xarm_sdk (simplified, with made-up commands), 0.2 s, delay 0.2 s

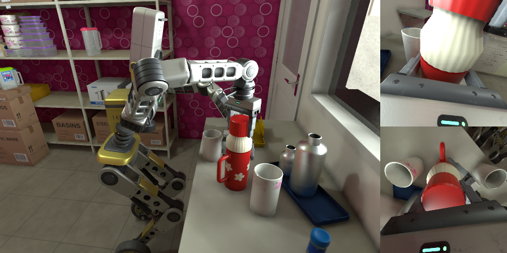R 437 -301 975, 0 0 -100, -71 71 0, 72. L 436 -311 876, -12 -98 -15, -99 12 0, 88. Base. Camera 296 -1010 1340, -4 90 -44, 100 3 -2
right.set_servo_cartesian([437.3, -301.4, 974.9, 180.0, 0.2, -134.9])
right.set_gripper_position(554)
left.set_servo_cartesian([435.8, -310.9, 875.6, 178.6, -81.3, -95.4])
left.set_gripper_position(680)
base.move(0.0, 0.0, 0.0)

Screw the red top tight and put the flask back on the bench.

right.set_servo_cartesian([436.8, -302.4, 975.0, 180.0, 0.2, -134.9])
right.set_gripper_position(708)
left.set_servo_cartesian([436.2, -310.3, 875.5, 178.3, -81.0, -94.9])
left.set_gripper_position(601)
